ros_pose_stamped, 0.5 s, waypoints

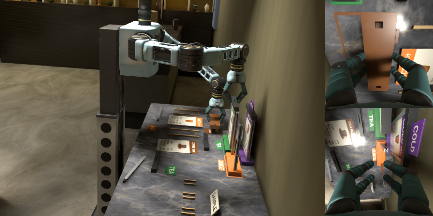R 507 -161 319, 4 0 -100, 100 -2 4, 20, tips 18 -18 131, 19 18 131, -19 18 131, -19 -18 131. L 455 237 60, 0 0 -100, -100 0 0, 51, tips 18 33 130, 19 -34 131, -19 -34 131, -19 33 131. Base. Camera 329 -1657 782, -9 94 -34, 99 12 5
right_pose: {position: {x: 0.5071, y: -0.1613, z: 0.3188}, orientation: {x: 0.715, y: 0.699, z: 0.014, w: 0.012}}
right_gripper: {position: 0.0196}
right_thumb: {thumb_x: 0.0184, thumb_y: -0.0182, thumb_z: 0.1310}
right_index: {index_x: 0.0186, index_y: 0.0177, index_z: 0.1311}
right_middle: {middle_x: -0.0186, middle_y: 0.0177, middle_z: 0.1310}
right_ring: {ring_x: -0.0186, ring_y: -0.0183, ring_z: 0.1314}
left_pose: {position: {x: 0.4550, y: 0.2375, z: 0.0604}, orientation: {x: 0.709, y: -0.705, z: 0.000, w: 0.001}}
left_gripper: {position: 0.0513}
left_thumb: {thumb_x: 0.0185, thumb_y: 0.0331, thumb_z: 0.1304}
left_index: {index_x: 0.0186, index_y: -0.0344, index_z: 0.1309}
left_middle: {middle_x: -0.0186, middle_y: -0.0344, middle_z: 0.1310}
left_ring: {ring_x: -0.0186, ring_y: 0.0332, ring_z: 0.1307}
base: {forward: 0.0000, left: 0.0000, turn_left: 0.000}

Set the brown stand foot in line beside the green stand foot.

right_pose: {position: {x: 0.5067, y: -0.1616, z: 0.3190}, orientation: {x: 0.715, y: 0.699, z: 0.015, w: 0.011}}
right_thumb: {thumb_x: 0.0184, thumb_y: -0.0173, thumb_z: 0.1312}
right_index: {index_x: 0.0186, index_y: 0.0176, index_z: 0.1311}
right_middle: {middle_x: -0.0186, middle_y: 0.0182, middle_z: 0.1313}
right_ring: {ring_x: -0.0186, ring_y: -0.0182, ring_z: 0.1315}
left_pose: {position: {x: 0.5007, y: 0.2335, z: 0.0477}, orientation: {x: 0.715, y: -0.699, z: -0.005, w: -0.005}}
left_gripper: {position: 0.0363}
left_thumb: {thumb_x: 0.0185, thumb_y: 0.0091, thumb_z: 0.1243}
left_index: {index_x: 0.0186, index_y: 0.0042, index_z: 0.1170}
left_middle: {middle_x: -0.0186, middle_y: 0.0041, middle_z: 0.1171}
left_ring: {ring_x: -0.0186, ring_y: -0.0038, ring_z: 0.1170}
base: {forward: -0.0002, left: 0.0000, turn_left: 0.000}
